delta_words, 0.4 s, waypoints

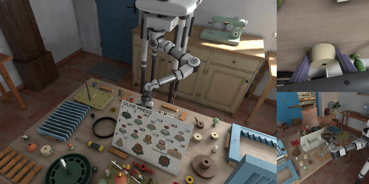R 44 952 853, -17 82 -54, 96 1 -29, 59. Base. Camera 972, 1 64 77, 100 -2 0

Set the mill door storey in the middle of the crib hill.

R up 23 tipaway 0 close 5
